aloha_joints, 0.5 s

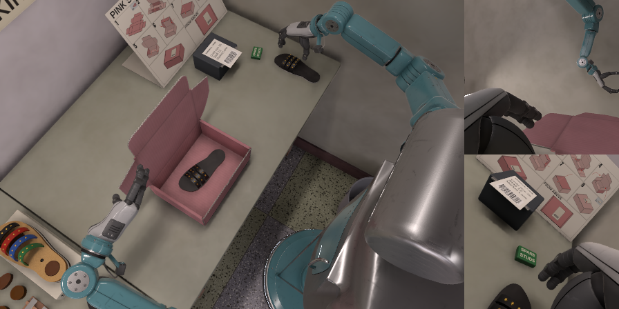R joints 21 57 1 88 55 -65 4, 514 -523 882, 0 0 -100, 100 -9 0, 78, tips 15 1 125, 21 94 125, 4 93 125. L joints 53 23 -6 66 112 -83 -111, 609 171 1054, 55 -73 -41, 41 66 -63, 96, tips 15 12 122, 21 -106 124, 4 -106 125. Torso joints 286. Base. Camera 266 246 1818, 22 -32 -92, -85 -53 -1
[0.924, 0.398, -0.106, 1.152, 1.963, -1.442, -1.945, 1.00, 0.015, 0.012, 0.122, 0.021, -0.106, 0.124, 0.004, -0.106, 0.125, 0.364, 1.002, 0.014, 1.538, 0.957, -1.141, 0.062, 0.81, 0.015, 0.001, 0.125, 0.021, 0.094, 0.125, 0.004, 0.093, 0.125, 0.286, 0.000, 0.000, 0.000]

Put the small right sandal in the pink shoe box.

[0.923, 0.398, -0.106, 1.153, 1.963, -1.441, -1.945, 1.00, 0.015, 0.013, 0.124, 0.021, -0.105, 0.125, 0.004, -0.107, 0.125, 0.346, 0.968, -0.003, 1.497, 0.934, -1.083, 0.036, 0.68, 0.016, 0.006, 0.125, 0.021, 0.084, 0.125, 0.004, 0.086, 0.125, 0.286, 0.000, 0.000, 0.000]
